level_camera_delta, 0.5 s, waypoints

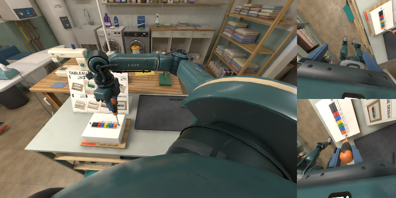R -164 362 330, -1 100 0, 24 1 97, 32. L -334 163 25, 0 100 0, 70 1 71, 109. Base. Head -45 44. Camera 626, 0 70 72, 100 0 0

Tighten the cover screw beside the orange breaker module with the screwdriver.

R498505498499634499468 L499500501500500500500 B500500500
